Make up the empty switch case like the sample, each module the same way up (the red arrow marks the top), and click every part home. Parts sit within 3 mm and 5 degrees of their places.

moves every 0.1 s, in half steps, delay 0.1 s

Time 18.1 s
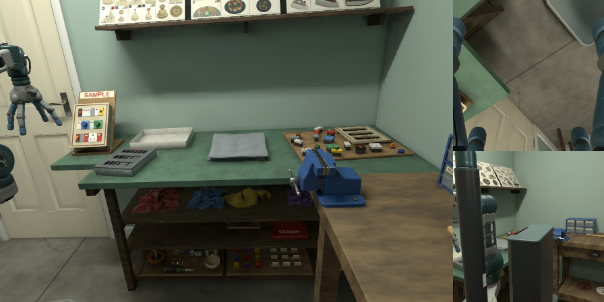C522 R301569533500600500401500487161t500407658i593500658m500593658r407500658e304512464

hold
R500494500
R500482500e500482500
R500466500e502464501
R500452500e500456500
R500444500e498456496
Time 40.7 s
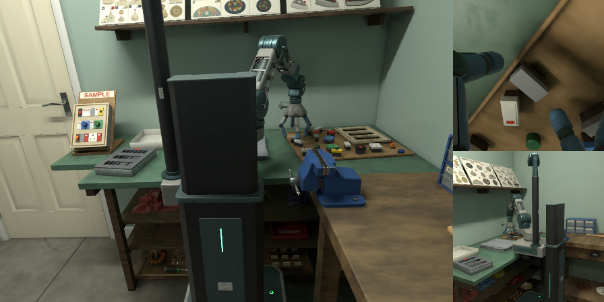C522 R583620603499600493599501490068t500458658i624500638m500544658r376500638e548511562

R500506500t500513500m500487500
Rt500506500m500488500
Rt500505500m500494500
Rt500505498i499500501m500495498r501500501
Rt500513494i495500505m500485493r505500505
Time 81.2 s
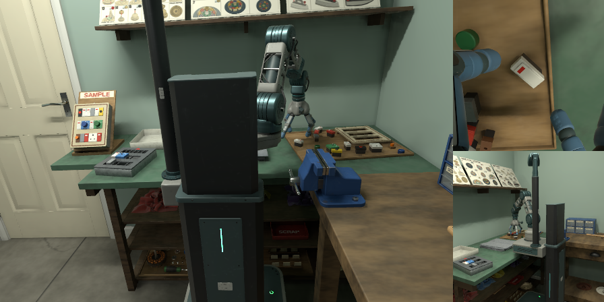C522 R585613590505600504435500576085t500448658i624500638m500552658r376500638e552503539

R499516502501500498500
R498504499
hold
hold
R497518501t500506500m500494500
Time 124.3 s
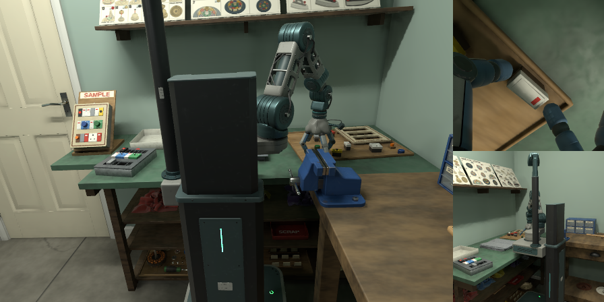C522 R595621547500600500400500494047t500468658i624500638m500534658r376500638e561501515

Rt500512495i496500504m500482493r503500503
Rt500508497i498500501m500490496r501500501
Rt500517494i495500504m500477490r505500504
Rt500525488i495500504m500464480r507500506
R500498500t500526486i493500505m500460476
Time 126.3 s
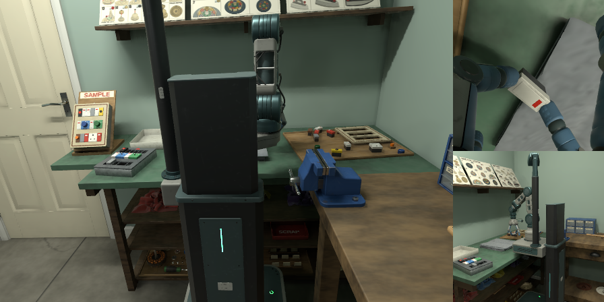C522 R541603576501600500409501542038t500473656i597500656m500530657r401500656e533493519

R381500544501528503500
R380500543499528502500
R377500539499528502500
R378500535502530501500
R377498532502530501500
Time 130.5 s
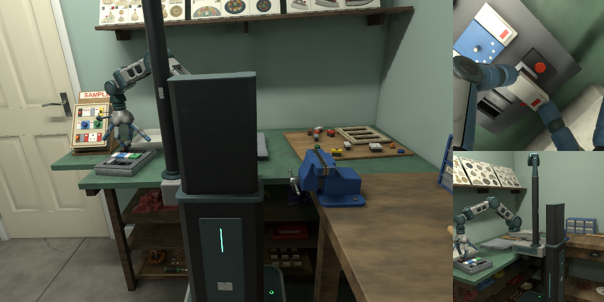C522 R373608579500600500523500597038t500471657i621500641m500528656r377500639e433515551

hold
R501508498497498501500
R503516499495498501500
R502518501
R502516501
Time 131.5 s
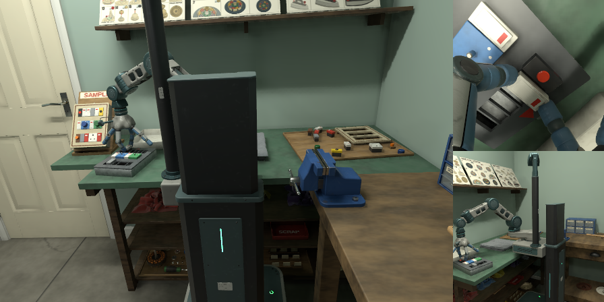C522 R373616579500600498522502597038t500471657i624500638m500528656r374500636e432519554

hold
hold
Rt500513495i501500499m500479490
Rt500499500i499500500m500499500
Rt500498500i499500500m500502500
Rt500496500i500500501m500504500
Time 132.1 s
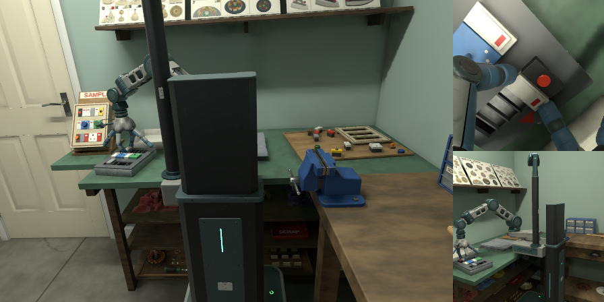C522 R373616579500600498523502597041t500469657i624500638m500529656r374500636e432519554

Rt500496500i502500499m500505500
Rt500497500
hold
Rt500498500i501500499m500503501
R501488498i499500500m500503501
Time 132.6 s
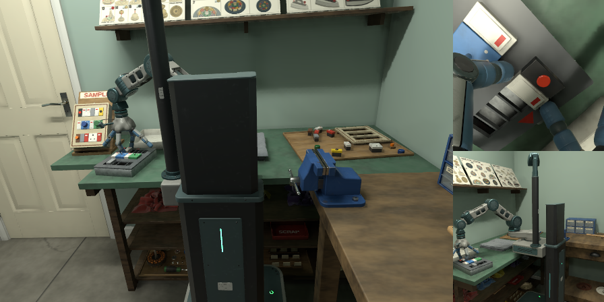C522 R373617579500600498522502597048t500466657i625500638m500532656r374500636e432519554

R500466496m500504501
R497460482495500501500t500499500m500501501r501500501
R493478461486500504500m500501500
R493500461485500503500i500500501m500501500r502500502
R495510481i499500501m500501500
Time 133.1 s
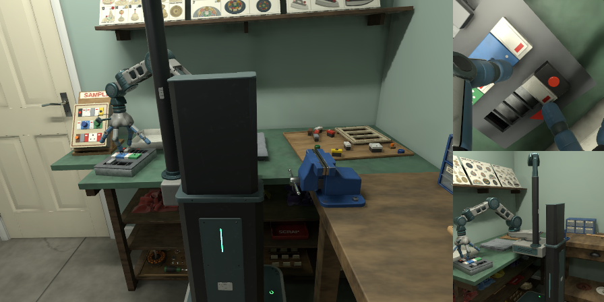C522 R372611573498600491522509597053t500464657i624500638m500536657r374500636e434517553

R499516495i501500500m500501501
R500518500
R501520498
hold
Rm500503502
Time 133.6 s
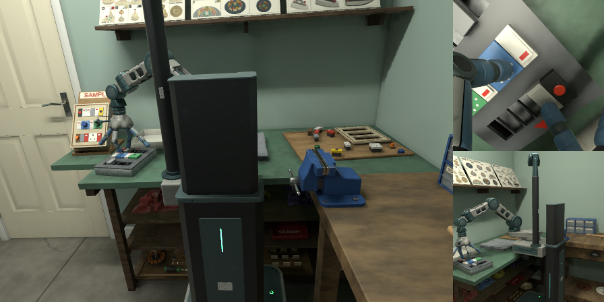C522 R372613573498600491523509597051t500464657i625500638m500533656r376500638e433517553

Rm500504503
Rm500505503
R500506496t500487500m500520503
R502488497t500484500m500527503
R525474505m500529502
R562470518m500518500
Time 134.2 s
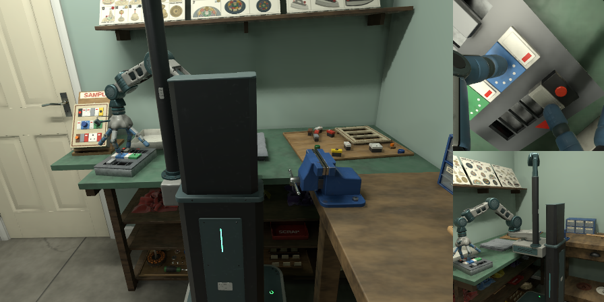C522 R372611572498600491522509597081t500451657i625500638m500551658r376500638e435515553

R592478526499498502500m500500499
R610490530500498500500m500492499
R619498530501498498500
R621498531m500495500
R622498530501498498500
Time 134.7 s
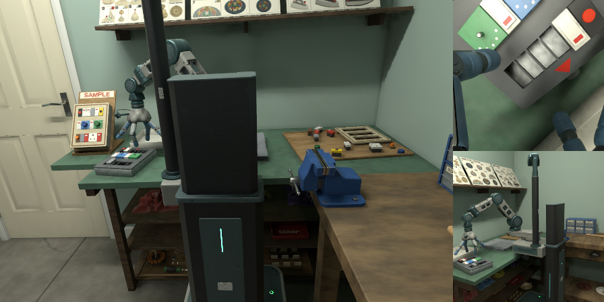C522 R396607579498600491521509597088t500448657i625500638m500554657r376500638e453507554

R623500528
R623500523499498497500
R624500522501498498500
R623500519501498498500
R624500514501498498500
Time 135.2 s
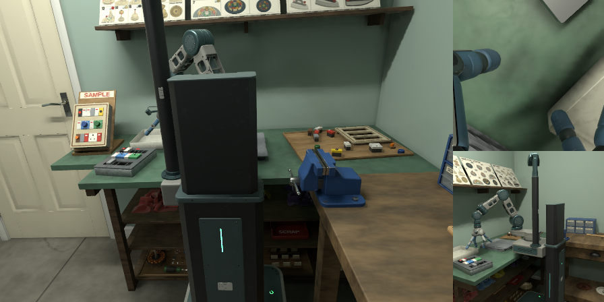C522 R429607586498600492519508598086t500448657i625500638m500552658r376500638e476500554

R624500510
R625500508501498498500
R626500507e578492481
R624500506501498498500e575494479
R624500506e568494475
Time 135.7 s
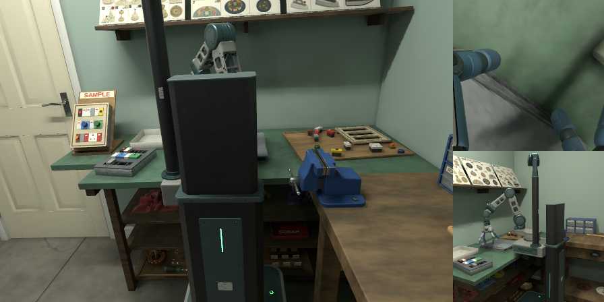C522 R463607589498600493517507598086t500448657i625500638m500552658r376500638e498496549

R623500504501498498500
R625500504
R626500502
R625500504501498498500
R624500506
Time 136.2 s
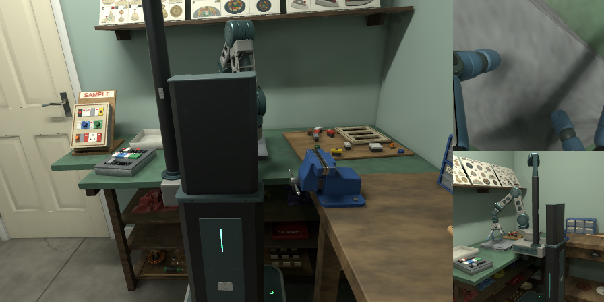C522 R501607590499600494515506599086t500448657i625500638m500552658r376500638e518495541

R625500504
R625500504501500498500
R624500503504498498500
R624500498
R625500497501498498500
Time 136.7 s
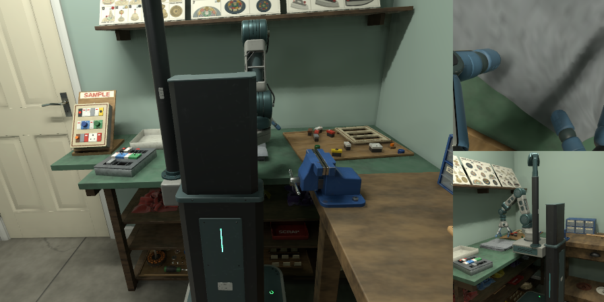C522 R532607592499600496513505599086t500448657i625500638m500552658r376500638e528496539

R625500497501498498500
R624500494
R623500488503500499500
R625500485503498499500e561518491
R624500482e561520491
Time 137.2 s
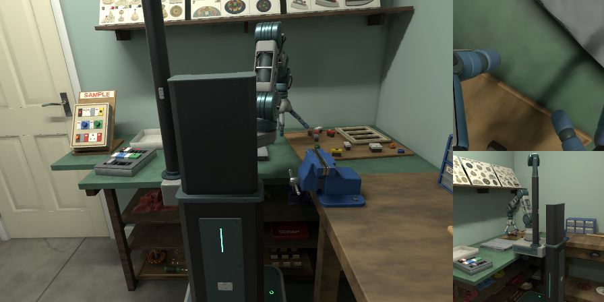C522 R569607590499600497511503599086t500448657i625500638m500552658r376500638e546500539

R623500477502498497500
R620500473
R620500469503500499500
R620500466503500499500
R620500466
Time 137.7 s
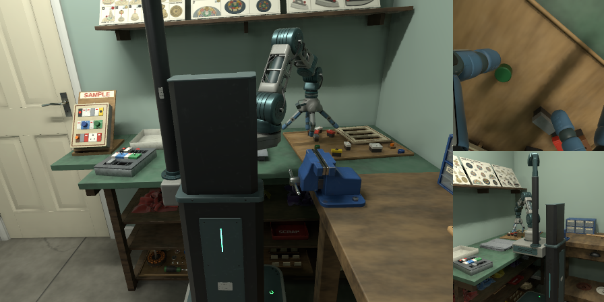C522 R603607582499600498510502600086t500448657i625500638m500552658r376500638e563507537

R618500465502498497500
R616502464
R613506464503498499500
R590520474
R550540485
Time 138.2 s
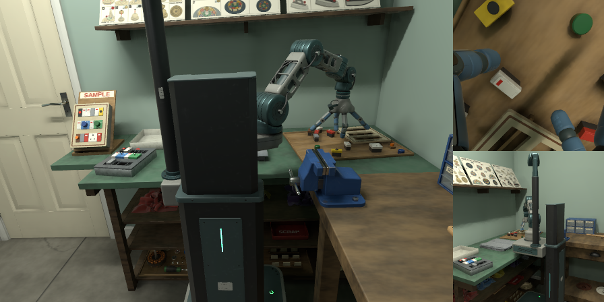C522 R634608573499600500508500600086t500448657i625500638m500552658r376500638e580520535

R518540497
R503522502
R499508502
hold
hold
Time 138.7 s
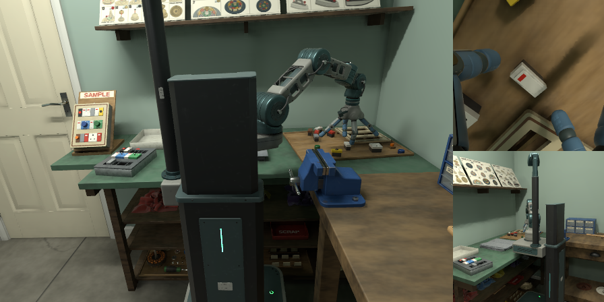C522 R639615572500600500508500600086t500448657i625500638m500552658r376500638e582523536

R500500500
hold
R500510500t500512500m500488500
R500526500
R500532500t500512500m500488500
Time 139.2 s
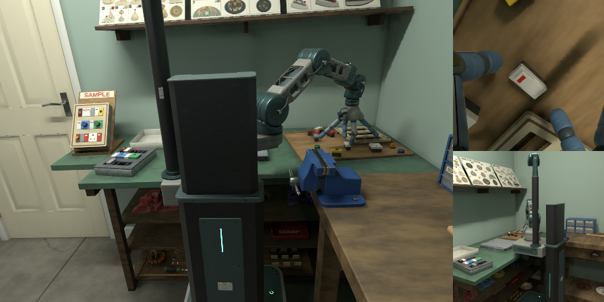C522 R638618572500600500508500600069t500457657i625500638m500544658r376500638e583524536

R502524501t500512500m500487500
R500512500t500512500m500487500
Rt500503499i499500501m500495498r501500501
Rt500511496i497500503m500482493r505500504
R500500500t500504499i499500500m500493498r501500501
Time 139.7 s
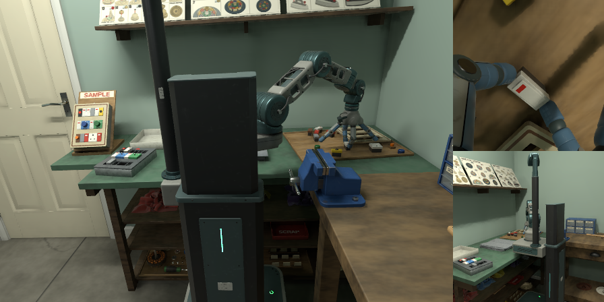C522 R639621572500600500508500600044t500469657i624500638m500531657r376500638e584526537

Rt500514495i498500502m500479492r504500504
Rt500523489i495500504m500466482r506500505
Rt500527486i493500506m500461476
R500492500t500526487i493500505m500462477r507500505
R500482500i493500505r507500505
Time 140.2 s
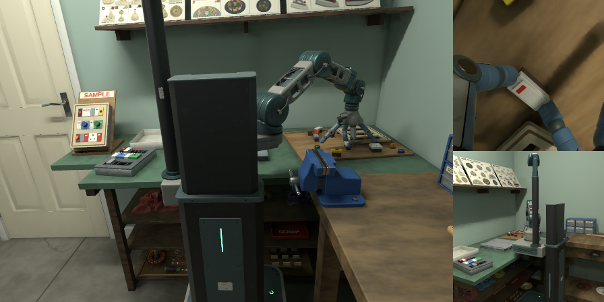C522 R639621572500600500508500600038t500472656i618500644m500529657r384500644e584526537

R500468500i493500505r507500505
R498452499t500525488i493500505r507500505
R484438504500494500500i493500505r507500505e479468488
R456426511498482499500i493500504r507500504e461452487
R425438521498472499500
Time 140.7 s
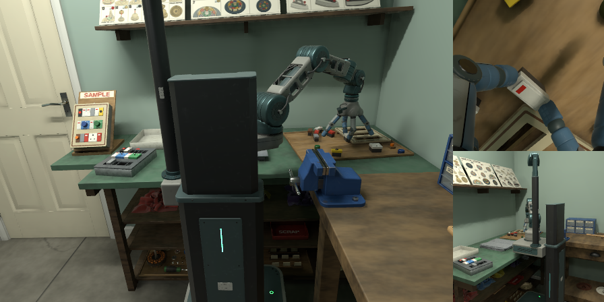C522 R636609573500600500504500600038t500472656i607500651m500529657r394500652e581521535

R396468532500464500500i496500502m500461476
R379494536499460502500i495500503r503500502
R375500536499458502500i495500503r504500502
R375500536499458502500
R374500533499458502500i499500500r501500500
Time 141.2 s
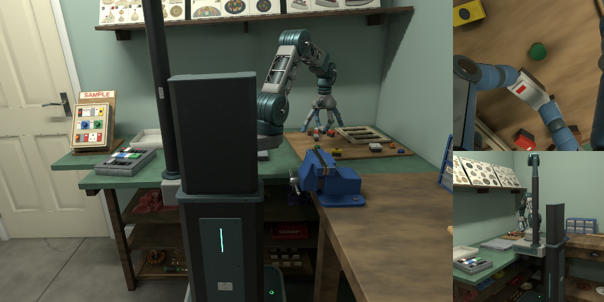C522 R607603581501600500469500595038t500472656i600500655m500529657r400500655e564506534

R375500531499458502500r501500500
R375498527499458502500
R373500523499460502500i498500501r502500501
R372500518499460502500
R372500513499458502500e455488490
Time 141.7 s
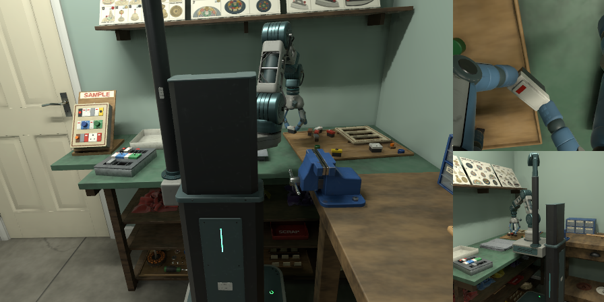C522 R569603589501600500432501574038t500472656i598500656m500529657r402500656e544498533

R374500510499458502500
R374498505499458502500
R371500506499458502500
R371500503499460502500
R373500500499460502500
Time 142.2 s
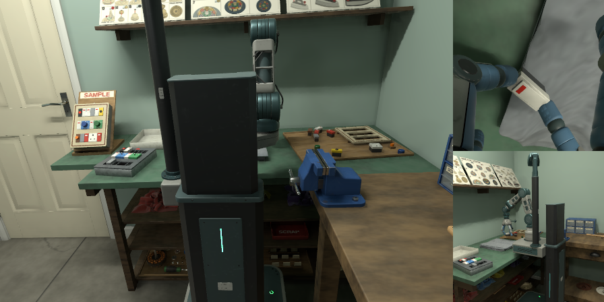C522 R537603590501600500411501545038t500472656i597500656m500529657r403500656e534496531

R372500497499458502500
R372500497499458502500
R372500497499458502500
R372500497499458502500
R371500499499460502500
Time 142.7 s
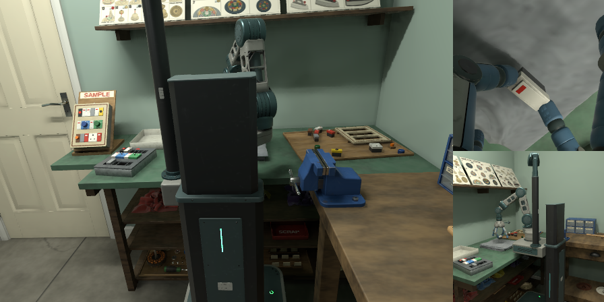C522 R502603589501600500400501507038t500472656i597500656m500529657r403500656e523495534

R373500500500460500500
R373500500500458500500
R371500499499458502500
R371500499499460502500
R373500500500458500500
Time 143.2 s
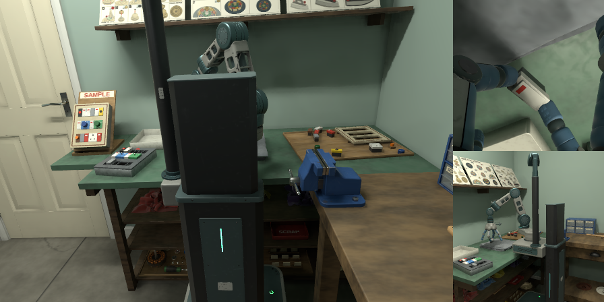C522 R467603589501600500405501469038t500472656i597500656m500529657r403500656e507496543

R374500498502458501500
R373500495501460503500e425522526
R373500491499460502500e421526523
R373500488499458502500e416526520
R371500487502458501500e413526514
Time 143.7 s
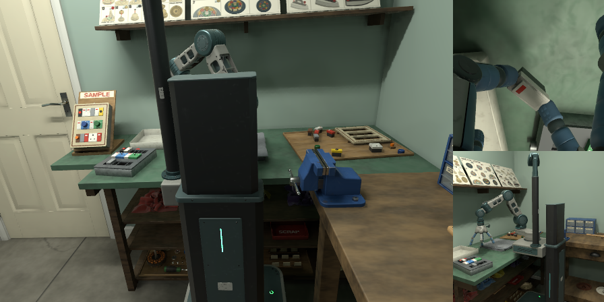C522 R432603587501600499424500434038t500472656i597500656m500529657r403500656e485501551

R374500482502458501500
R376500478501460503500
R374500477501460503500
R376500478502460501500
R380500476502460501500
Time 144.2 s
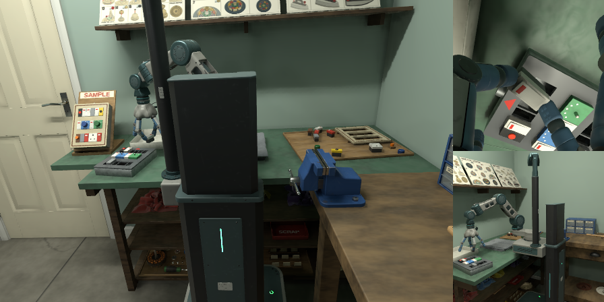C522 R394603581501600500459500409038t500472656i597500656m500529657r403500656e455511553

R403510480499466502500
R435526488499476502500
R468530495501488503500
R489518498
R500506500502500501500
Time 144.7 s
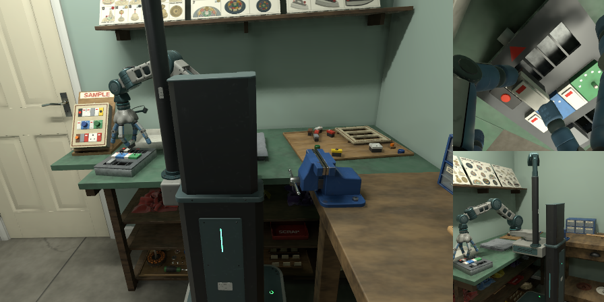C522 R378608578501600500477500403038t500472656i597500656m500529657r403500656e441518553

R502502501
hold
hold
hold
Rt500522490i512500493m500461475r487500493
Ri516500491r484500491
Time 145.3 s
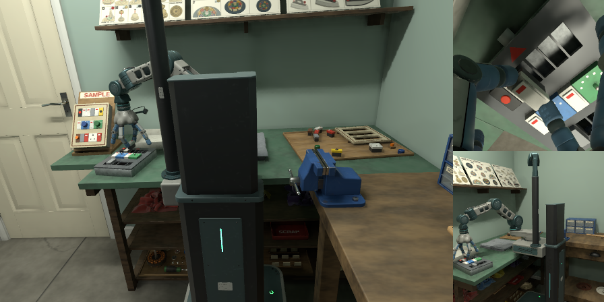C522 R379608578501600500477500403038t500472656i597500656m500529657r403500656e441518553

Rt500523490i515500491r485500491
Ri513500490m500461476r488500491
Ri510500492r490500492
Ri510500491m500462476r491500492
Ri509500492r491500492
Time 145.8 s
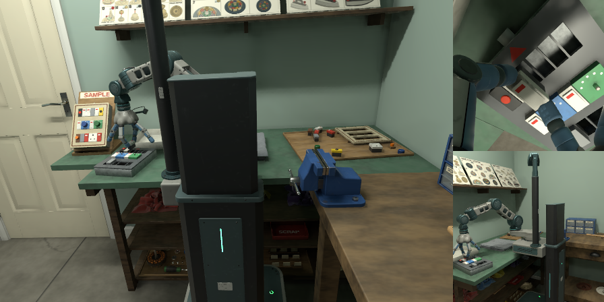C522 R379608578501600500477500403038t500471657i617500643m500528656r383500644e441518553

hold
hold
R500508500501498498500
R498514499504498498500
R498516499
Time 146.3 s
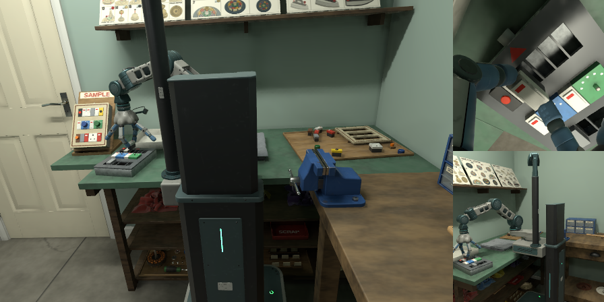C522 R379609578501600500478501403038t500471657i625500636m500528656r374500636e441519553

R501516498
R501516498
R500516500
R500520500
R500524500
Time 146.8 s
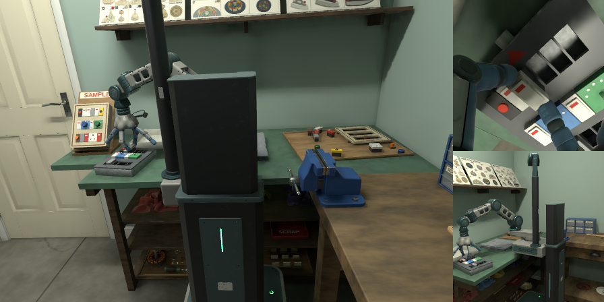C522 R378613578502600502478502402038t500471657i625500636m500528656r374500636e439520553

R500516500
R500506500
hold
hold
Rt500513495m500479490
Rt500499500i500500499m500499500
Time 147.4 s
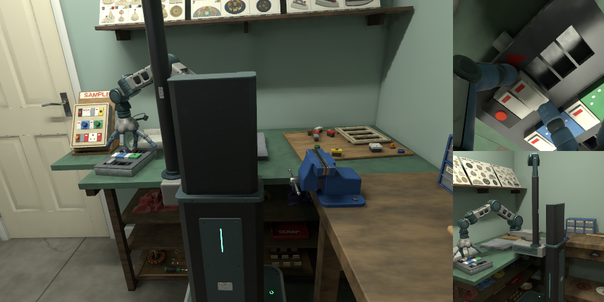C522 R378617578501600502478502402039t500470657i625500636m500528656r374500636e439522553

Rt500498500i500500499m500502500
Rt500496500i501500499m500504500
Rm500504500
hold
Rt500498500
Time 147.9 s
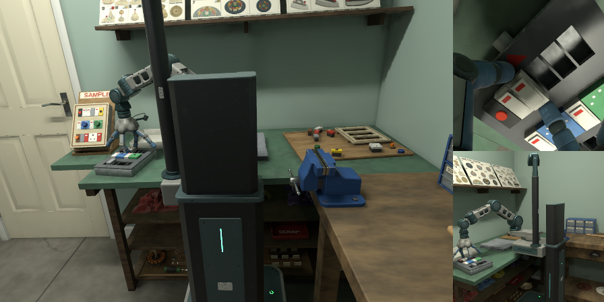C522 R378617578501600502478502402046t500466657i624500638m500531656r374500636e439522553

Rm500503501
R502490501
R502470504m500504501
R505466519i501500500r501500501
R508482542m500502501
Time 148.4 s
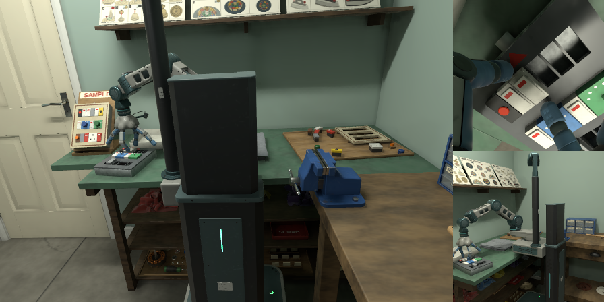C522 R379613579501600502478502402050t500465657i624500637m500534656r374500636e439520553

R509500544i499500501
R506512522t500499501m500501501r501500501
R502516504m500501500r501500501
R500520500t500499500m500501500
R501520503
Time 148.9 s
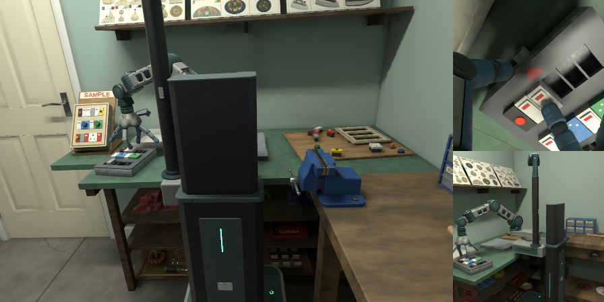C522 R380613585501600501478502402052t500464658i624500638m500535656r376500637e440521556

Rm500503502
hold
Rm500504503
hold
R501506503t500487500m500520503
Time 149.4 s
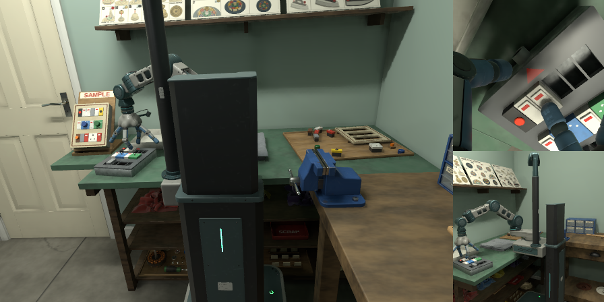C522 R380614585501600500479500402052t500463657i624500638m500534656r376500638e440522557

R502486501t500485500m500526503
R519466504503504499500m500528502
R549448508503510499500t500495500m500511500e550468494
R584456519502518501500m500498499
R610480525501522503500m500493499
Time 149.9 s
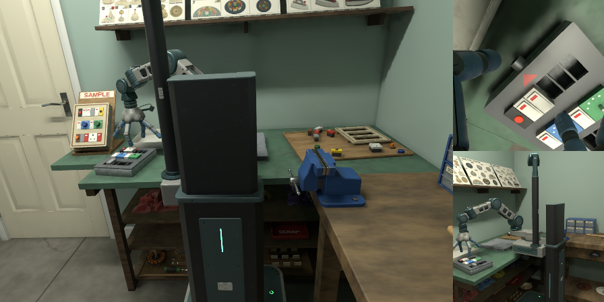C522 R387606587501600502473502404092t500449657i624500638m500559658r376500638e445518556

R624496526499522502500
R628498526500522500500
R627500525500524500500m500498500
R627500521499524502500
R629500517499524502500
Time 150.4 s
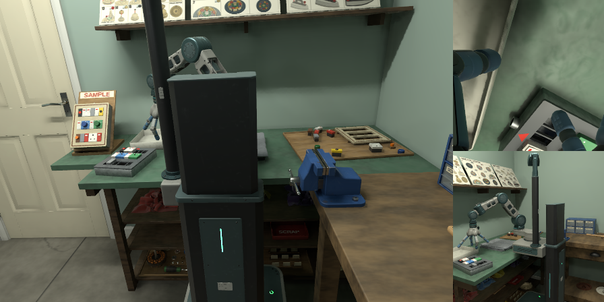C522 R424605594499600502451502413085t500448657i624500638m500552657r376500638e476505555

R629500513500524500500
R629500509500522500500
R627500505500522500500
R629500501502524501500
R629500497502524501500
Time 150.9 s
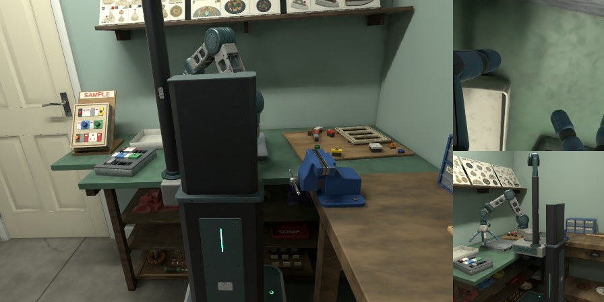C522 R459605597498600504433501426085t500448657i624500638m500552658r376500638e499499549

R630498492500522500500
R629498490500524500500
R628500487502524501500
R627500484502524501500
R627500481500524500500
